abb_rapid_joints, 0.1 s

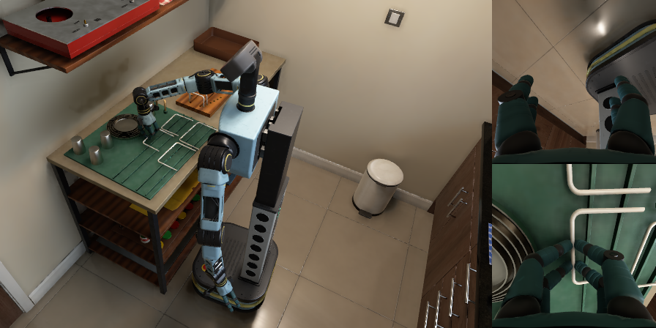R joints 73 16 -85 53 -97 86 46, 554 -118 879, -14 2 -99, -98 15 14, 1, tips 18 -9 130, 19 8 131, -19 7 131, -19 -9 130. L joints -12 33 -76 42 -122 16 -21, -63 328 480, -31 -5 -95, 70 -68 -19, 112, tips 19 66 131, 19 -66 131, -19 -66 131, -19 66 131. Torso joints 746. Base. Camera -236 1053 2128, 17 -68 -72, -94 -33 10
T_ROB_R: MoveAbsJ [72.9,15.8,-85.4,53.1,-97.5,85.5,45.5], vmax, fine, tool0;
T_ROB_R: g_MoveTo 0.5;
T_ROB_R: Set_thumb [18.3,-9.0,129.8];
T_ROB_R: Set_index [18.6,7.7,130.6];
T_ROB_R: Set_middle [-18.6,7.5,130.7];
T_ROB_R: Set_ring [-18.6,-9.3,130.4];
T_ROB_L: MoveAbsJ [-12.2,32.5,-76.0,42.5,-122.0,16.5,-21.4], vmax, fine, tool0;
T_ROB_L: g_MoveTo 111.7;
T_ROB_L: Set_thumb [18.6,66.1,131.0];
T_ROB_L: Set_index [18.6,-66.1,131.0];
T_ROB_L: Set_middle [-18.6,-66.1,131.0];
T_ROB_L: Set_ring [-18.6,66.1,131.0];
Set_torso [746.4];
Set_base [0.0,0.0,0.0];

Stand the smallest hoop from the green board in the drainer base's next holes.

T_ROB_R: MoveAbsJ [74.2,16.6,-84.9,54.9,-96.9,87.1,46.4], vmax, fine, tool0;
T_ROB_R: g_MoveTo 0.0;
T_ROB_R: Set_thumb [18.3,0.9,125.1];
T_ROB_R: Set_index [18.6,-8.6,122.2];
T_ROB_R: Set_middle [-18.6,-8.7,122.6];
T_ROB_R: Set_ring [-18.6,7.6,122.0];
Set_base [0.0,-0.1,0.0];
